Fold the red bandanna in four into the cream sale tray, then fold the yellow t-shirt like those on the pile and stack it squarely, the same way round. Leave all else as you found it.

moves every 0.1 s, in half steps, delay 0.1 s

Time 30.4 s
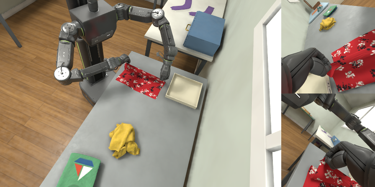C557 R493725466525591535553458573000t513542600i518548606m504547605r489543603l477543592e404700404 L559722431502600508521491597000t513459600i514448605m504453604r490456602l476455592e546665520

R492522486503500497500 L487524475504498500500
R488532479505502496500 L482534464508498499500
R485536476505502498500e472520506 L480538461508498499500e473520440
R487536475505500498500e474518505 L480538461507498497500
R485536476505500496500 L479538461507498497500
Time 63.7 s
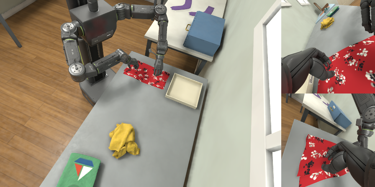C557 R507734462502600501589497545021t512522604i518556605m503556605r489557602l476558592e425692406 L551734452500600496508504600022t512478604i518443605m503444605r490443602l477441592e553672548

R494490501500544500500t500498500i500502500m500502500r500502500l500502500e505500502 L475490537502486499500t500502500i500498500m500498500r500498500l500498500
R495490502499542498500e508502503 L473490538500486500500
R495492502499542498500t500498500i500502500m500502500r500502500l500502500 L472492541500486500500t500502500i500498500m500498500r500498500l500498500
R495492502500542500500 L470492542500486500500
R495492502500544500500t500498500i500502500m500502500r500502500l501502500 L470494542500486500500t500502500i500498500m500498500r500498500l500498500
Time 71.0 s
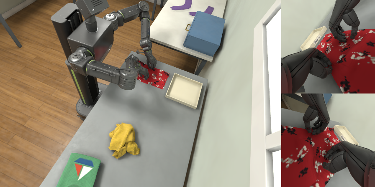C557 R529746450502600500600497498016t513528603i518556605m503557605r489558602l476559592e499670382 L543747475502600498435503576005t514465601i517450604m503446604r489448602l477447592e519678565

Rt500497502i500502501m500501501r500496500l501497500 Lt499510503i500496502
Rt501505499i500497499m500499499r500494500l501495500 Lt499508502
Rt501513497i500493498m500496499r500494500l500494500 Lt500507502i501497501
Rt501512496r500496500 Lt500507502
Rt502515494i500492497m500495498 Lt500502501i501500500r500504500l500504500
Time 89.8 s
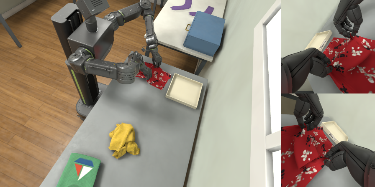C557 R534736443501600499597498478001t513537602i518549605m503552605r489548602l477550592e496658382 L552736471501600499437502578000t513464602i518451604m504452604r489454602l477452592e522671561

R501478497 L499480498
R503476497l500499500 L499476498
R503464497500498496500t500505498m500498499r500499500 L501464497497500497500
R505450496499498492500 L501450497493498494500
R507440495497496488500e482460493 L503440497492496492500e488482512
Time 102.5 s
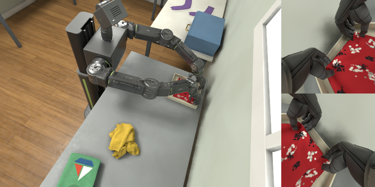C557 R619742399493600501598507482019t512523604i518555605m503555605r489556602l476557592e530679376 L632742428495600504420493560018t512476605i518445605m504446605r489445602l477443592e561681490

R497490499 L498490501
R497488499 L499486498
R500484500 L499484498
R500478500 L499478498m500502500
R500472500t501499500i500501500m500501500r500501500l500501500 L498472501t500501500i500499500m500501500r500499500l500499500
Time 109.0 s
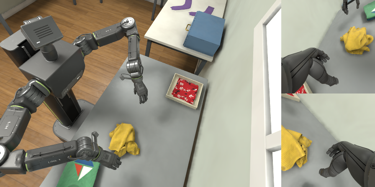C557 R486715288503600500597497476049t513509604i518571606m503571605r489571602l477572592e388661277 L517707377500600500448500586060t512497605i518425606m503425606r490424602l478426592e497656472

R540570452498492495500t500501500i500497500m500497500r500498500l500498500
R538584457498492495500t500503500m500498500
R535588465498494495500t500497500i500498500m500498500e539546500
R523568479498496495500e529536500
R511538491e515524500
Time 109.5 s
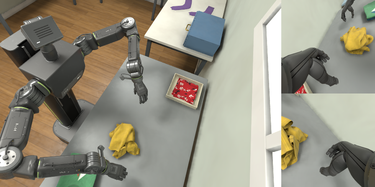C557 R494731279505600499598495481043t513513604i518568606m503568605r489568602l477570592e396667277 L517707377500600500448500586060t512497605i518425606m503425606r490424602l478426592e497656472

R504514498
hold
hold
hold
R516488502501486502500t500497500i500502500m500502500r500502500l500502500 L487514486500492500500r500502500l499499500
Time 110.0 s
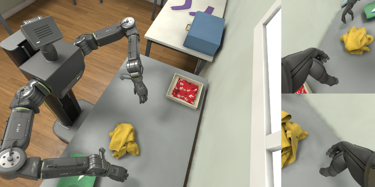C557 R495734278507600499598493482044t513511604i518568606m503568605r489568602l477570592e398670277 L517707377500600500448500586060t512497605i518425606m503425606r490424602l478426592e497655472

R535476504499472503500i500503500l500503500 L474528472500486500500t500495500i499502500m500502499r500504500l499501500
R548468509499460503500t500495500i500505500m500504500r500504500l500504500 L467538460500480500500t500499500i500501500r500502500
R552468514499456503500t500498500i500502500m500502500r500502500l500502500 L465542456500478500500t500496500i500503500m500505500r500505500l500503500
R549474522501456502500t500495500i500505500m500505500r500505500l500504499 L465544454498478501500t500496500i500503500m500505500
R545478528501454502500t500497500i500502500m500503500r500503500l500502499 L465544456497478499500i500504500m500505500r500505500l500503500
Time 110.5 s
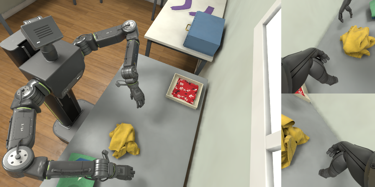C557 R503730279505600500600495504051t512507604i518572606m503571605r489572602l477574592e404670278 L512714371500600501439499579054t513494605i518427606m503428605r490428602l477428592e499656465

R538484536501454502500t500495500i500505500m500505500r500505500l500504499 L467544455497478499500t500496500i500503500
R532490543501454502500t500497500i500502500m500502500r500502500 L468544457500478500500t500497500i500504500m500503500r500502500l500502500e511510432
R527496551499456503500t500496500i500504500m500504500r500504500l500503499 L471544458500482500500t500501500i500500499m500500501e509512431
R526500559498456501500l500502499 L471544458500484500500t500496500i500502500m500502500r500501500l500501500
R526502565498456501500t500497500i500503500m500503500r500503500l500502499 L473546459500484500500t500499500i500502500
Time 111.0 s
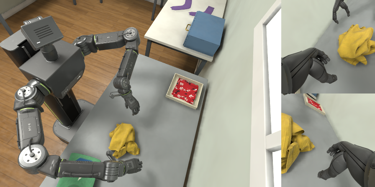C557 R511728287502600501594497535062t512502605i518577606m503577605r489577603l477579590e414674282 L506723361500600500428500569046t513490605i518431605m503432606r490432602l477431592e501658451

R528508569497456503500t500497500i500503500m500503500r500503500l500502499e558512533 L473548459500484500500t500497499r500502500l500501500
R529512575497456503500l500502499 L476548460499486498500t500492499i500505500m500503500
R528516577497458503500 L478544464497486499500t500499500i500501500m500501500
R520512559499470503500 L482530475i500501500
Rl500499500 Lm500499500
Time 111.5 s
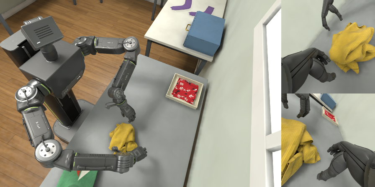C557 R517730301500600500578500562069t512498605i518580606m503580605r489581603l476581589e426676288 L501733353500600500421500561037t513485604i518435605m503435605r490434602l477432592e502663438

R502500514500494500500 L494506496500498500500
Rl501499501
hold
L499498503
Rl500501500
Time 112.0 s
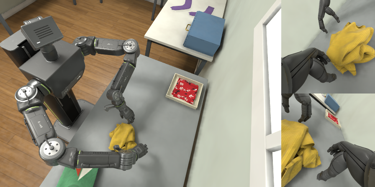C557 R518731303500600500575500566069t512498605i518580606m503580605r489581603l477580590e428678290 L500735352500600500420500560040t513487605i518435605m503434605r490434602l477432592e502665435

hold
R499498503 L502498504
L502498504
L502498504
hold
R499498503
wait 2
R498510510500496500500
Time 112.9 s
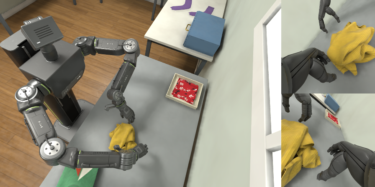C557 R518731303500600500576500566069t512498605i518580606m503580605r489581603l477580590e429678290 L500734352500600500420500560040t513487605i518435605m503434605r490434602l477432592e502665436

R498522514500492500500
R497530519500490500500
R498534521500488500500
R498536521500488500500
R497534519499488498500
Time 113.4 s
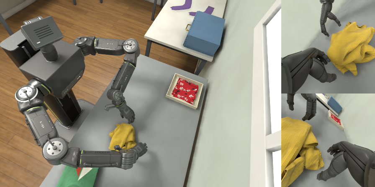C557 R518735306500600500572500569069t512498605i518580606m503580605r489581603l477580590e430680291 L500734352500600500420500560040t513487605i518435605m503434605r490434602l477432592e502665436

R498534514
R497532508
R498530505500498500500
R499526503
R499522503e513508510
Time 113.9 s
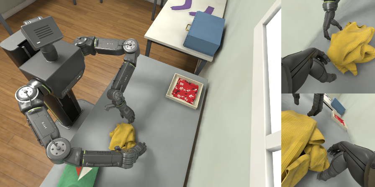C557 R518743308500600500568500573069t512498605i518580606m503580605r489581603l477580590e431685292 L500734352500600500420500560040t513487605i518435605m503434605r490434602l477432592e502665436

R498518501
hold
hold
hold
Rt500502500i500499500m500498500r500499500l500499500
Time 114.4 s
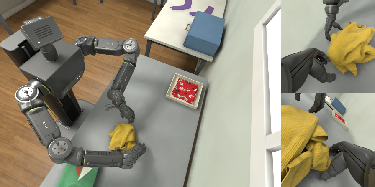C557 R518746308500600500568500573069t512498605i518580606m503580605r489581603l477580590e432686293 L500734352500600500420500560040t513487605i518435605m503434605r490434602l477432592e502665435

Rt500503500m500499500r500498500
Rt501508501i500497500m500498500
Rt501500500i500500499m500499500
Rt500504500i500499500m500498500r500496500l499500500
Rt500499499i500499500m500498500r500499500
Ri500498500m500499500r500495500l499498501
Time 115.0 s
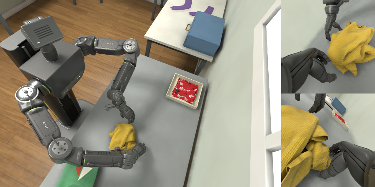C557 R518746308500600500568500573062t513503605i518579605m503578605r489577603l478576591e432686293 L500734352500600500420500560040t513487605i518435605m503434605r490434602l477432592e502665435

Rt500506500i500495500m500497500r500495500l499498500
Rt500503500m500496500r500496500l499500500
Rt500504500i500499500m500499500r500497500l500499500
Rt500507500i500497500m500498500r500497500l500498500
Rt500502500i500496500m500496500l500498500
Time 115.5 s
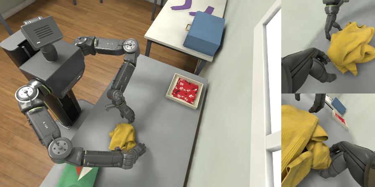C557 R518746308500600500568500573055t513507604i518574605m503575605r489572603l477574592e432686293 L500734352500600500420500560040t513487605i518435605m503434605r490434602l477432592e502665435

Rt500504500i500498500m500498500r500497500l500497500
Rt500498500i500499500m500498500r500500499l500501500
Rt500502500i500499500r500497500l500497500
Rt500508500i500496500m500498500r500497500
Rt500514499i500493500m500497500
Rt500514498i500492499m500496499r500497500l500498500
Rt500512497i500492499m500494499r500495500l500496500
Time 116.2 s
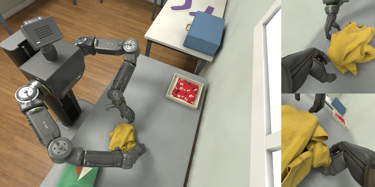C557 R518746308500600500568500573040t513516604i518568605m503570605r489567602l477568592e432686293 L500734352500600500420500560040t513487605i518435605m503434605r490434602l477432592e502665435

Rt500507498i500494499m500494499r500494500l500494500
Rt500504499i500495500m500494500r500494500l500494500
Rt500503500i500496500m500495500r500495500l500495500
Rt500503500i500496500m500496500l500496500
Rt500505499i500496499m500497500r500497500l500497500
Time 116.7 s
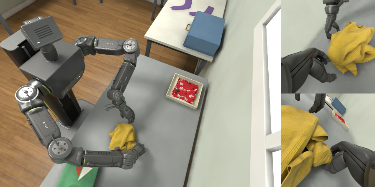C557 R518746308500600500568500573019t513528602i518558605m503562604r489559602l477561592e432686293 L500734352500600500420500560040t513487605i518435605m503434605r490434602l477432592e502665435

Rt500505499i500496499m500497500r500497500l500497500
Rm500497500r500497500l500497500
Rt500503500i500497500m500497500r500497500
Rt500503500i500497500m500497500l500498500
Rt500503499r500498500l501498500
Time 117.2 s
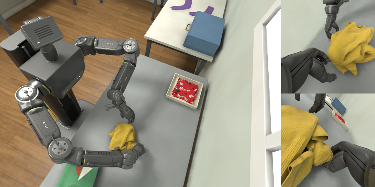C557 R518746308500600500568500573008t513534602i518553604m503556604r489554602l476556592e432686293 L500734352500600500420500560040t513487605i518435605m503434605r490434602l477432592e502665435

Rt500504499i500497500m500497500r500497500l501497500
Ri500496500
Rl500498500
Rt501504499i499496499m500498500r500498500l500498500
Rt501505499i499496499m500498500r500498500l500498500
Rr500498500l500498500
Ri500495499m500498500r500498500
Rt501506498l500498500
Ri500494498m500498499r500498500
Rm500498499
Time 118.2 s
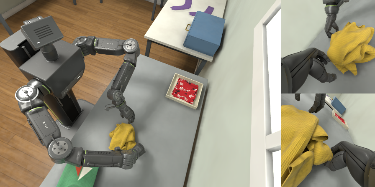C557 R518746308500600500568500573003t513535602i517551605m503552605r489549602l477550592e432686293 L500734352500600500420500560040t513487605i518435605m503434605r490434602l477432592e502665435

Rl500499500
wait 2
R496486502500502500500 L499490527500508500500
R496472502t501507498 L497482552500514500500
R496460502500504500500 L497476567500520500500e502478578
R498454501500504500500 L496474570500522500500
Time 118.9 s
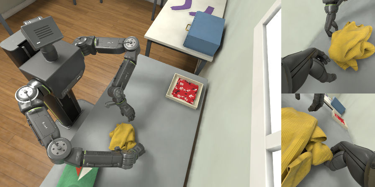C557 R518744308500600500569500573003t513536602i517551605m503551604r489548602l477549592e431685292 L500733357500600500423500564040t513487605i518435605m503434605r490434602l477432592e502664439

R497452499500506500500r500499500 L496474561500522500500
R497450497501508497500i500493498 L498476551500520500500
R496448495503510497500 L499478542500516500500
R493446494504512494500m500498499l500499500 L498478536500514500500
R493442494504514494500m500498500 L498478531500512500500
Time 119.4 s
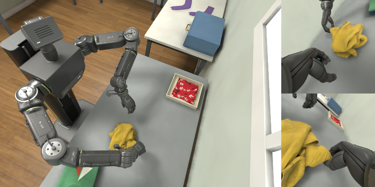C557 R518734307501600501572499569003t513536603i518551605m503551604r489547602l477549592e429680290 L500728368500600500433500574040t513487605i518435605m503434605r490434602l477432592e502660455

R493440494504516494500e478470486 L500480529500512500500
R493440494504516494500e479466487 L501480526500512500500
R492440492504516494500t501507497m500498499 L501480526500512500500
R490438493504516494500 L501480526500512500500
R490434491506516493500 L500480524500512500500
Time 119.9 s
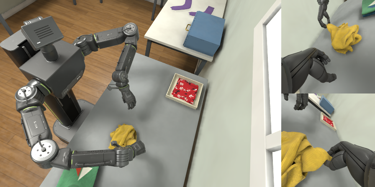C557 R517722306506600503580493560002t513536603i518551605m503551604r489547602l477548592e424674287 L501724373500600500440500580040t513487605i518435605m503434605r490434602l477432592e500659463

R488432492506516493500 L499482522500512500500e490488526
R487432490506516493500 L500482520500512500500
R489430490504516494500 L499482518500512500500
R489430490504516494500 L499484518500510500500
R489426490504516494500 L498484514500512500500
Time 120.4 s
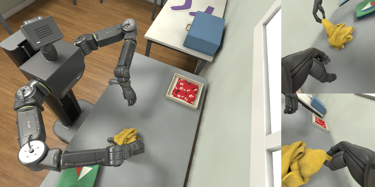C557 R515708303511599505586488550002t513536603i518551605m503550604r489547602l477548592e417668284 L501720377500600500447500585040t513487605i518435605m503434605r490434602l477432592e498657470

R486424489504516494500 L499484513500512500500
R485422487504516494500e477466497 L499486512500512500500
R485420487506516493500e475466498 L500486509500512500500
R485418487506516493500 L499488507500512500500
R485420487504516494500 L500488504500510500500
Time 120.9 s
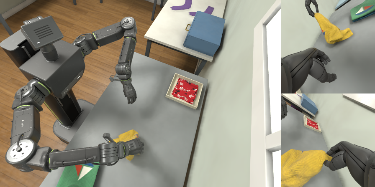C557 R513693301516598507590482540002t513536602i518551605m503550604r489547602l477548592e412661283 L501717380500600500454500589040t513487605i518435605m503434605r490434602l477432592e496656474

R490442491502512495500
R492468497 L498494501500504500500
R496488500
hold
hold
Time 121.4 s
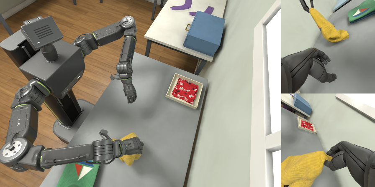C557 R511684299520598507592479534002t513536602i518551605m503551604r489547602l477548592e409657282 L501716380500600500458500591040t513487605i518435605m503434605r490434602l477432592e496656475

hold
hold
L498500501
L496502502
hold
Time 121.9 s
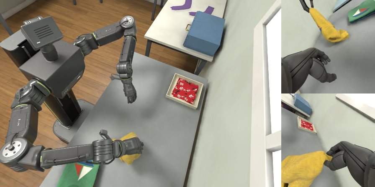C557 R511684299520598507592479534002t513536602i518551605m503551604r489547602l477548592e409657282 L501716380500600500458500591040t513487605i518435605m503434605r490434602l477432592e496656475

hold
hold
hold
hold
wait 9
R495470504502502495500 L503496501495500498500
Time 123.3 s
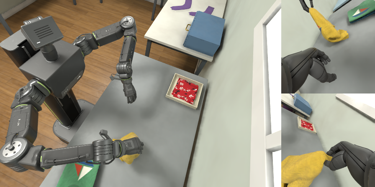C557 R511684299520598507592479534002t513536602i518551605m503551604r489547602l477548592e409657282 L501717380500600500458500591040t513487605i518435605m503434605r490434602l477432592e496656475

R494442507502506490500 L507492501487502495500
R491422510505508487500 L510488502483502492500
R490414513504508485500e485470505 L511486504481502491500
R490412513504508485500 L512486503480502489500
R490414513504508485500 L514484502478502490500
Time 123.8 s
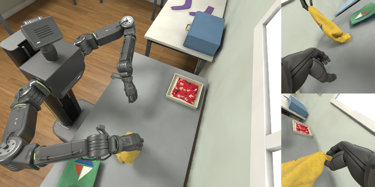C557 R511672300527596508591472529002t513536602i518551605m503551604r489547603l477548592e406655283 L503715380504599490459510591040t513487605i518435605m503434605r490434602l477432592e495658479

R491414515506508484500 L515484504478502490500
R491414515506510484500 L515482504479502492500
R491414515506510484500 L515482504481502491500
R491414515504508485500 L515482504481504491500
R492414517504508485500e494470511 L515482504478504490500
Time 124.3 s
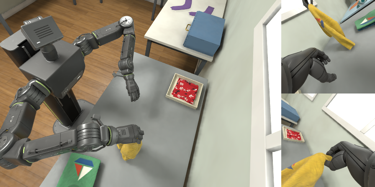C557 R510654303538592510589461522002t513536602i518551605m503551604r489547603l477548592e403649284 L506711380510597476462526589040t513487605i518435605m503434605r490434602l477432592e493662485

R493414518504508483500e493468514 L518480505478506490500
R491416519504508483500e493468514 L518478505478506490500
R492416521502506484500 L520476506477506493500
R492416521502506484500 L519474505477508493500
R493416523502508484500 L522474506477508493500
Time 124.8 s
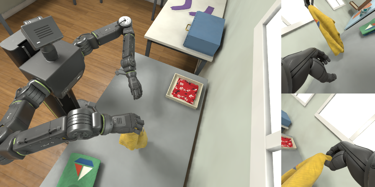C557 R509637307548587509585451517002t513536602i518551605m503551604r489547603l477548592e402643286 L511707380515591461467542585040t513487605i518435605m503434605r490434602l477432592e490666491

R493416523504508483500 L523474507476508491500
R492416526504508485500 L523472507476506491500
R492416526504506485500e501466522 L523472507476506491500
R492422526502506486500 L523472507479506492500
R493442518501504488500 L515480504484504494500
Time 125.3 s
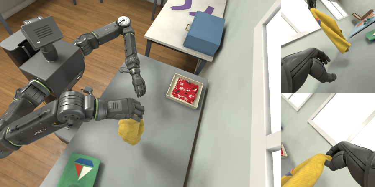C557 R508619311558581508580442511002t513536602i518551605m503551604r489547603l477548592e402637290 L516701381517582445474557578040t513487605i518435605m503434605r490434602l477432592e487669495

L508488503
R497488503 L503494501
hold
hold
hold
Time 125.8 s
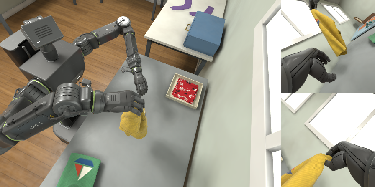C557 R508614313561579508578439510002t513536602i518551605m503551604r489547603l477548592e402634292 L518699381518579441477562575040t513487605i518435605m503434605r490434602l477432592e487670496

hold
hold
R496500500 L497498499
hold
hold
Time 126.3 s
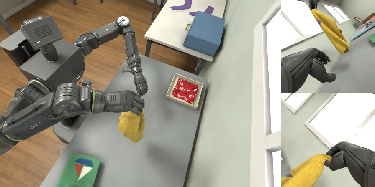C557 R508614313561579508578439510002t513536602i518551605m503551604r489547603l477548592e402634292 L518699381518579441477562575040t513487605i518435605m503434605r490434602l477432592e487670496

hold
hold
hold
L497500499
hold
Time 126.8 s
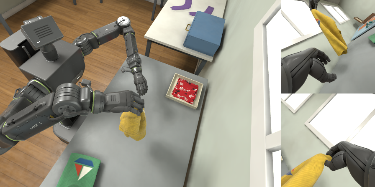C557 R508614313561579508578439510002t513536602i518551605m503551604r489547603l477548592e402634292 L518699381518579441477562575040t513487605i518435605m503434605r490434602l477432592e487670496

hold
hold
hold
hold
hold
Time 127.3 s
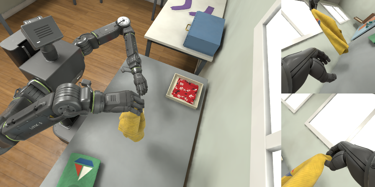C557 R508614313561579508578439510002t513536602i518551605m503551604r489547603l477548592e402634292 L518699381518579441477562575040t513487605i518435605m503434605r490434602l477432592e487670496

hold
hold
hold
hold
hold
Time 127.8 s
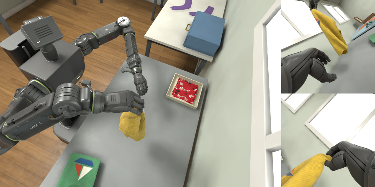C557 R508614313561579508578439510002t513536602i518551605m503551604r489547603l477548592e402634292 L518699381518579441477562575040t513487605i518435605m503434605r490434602l477432592e487670496

R495500502500502500500 L497498503500502500500
R480504515499510498500 L498500514503504501500
R465508529499520498500 L497502528504508500500
R453510536501524497500 L497500534504508500500
R450512540501526497500 L502498539504508500500e477414497
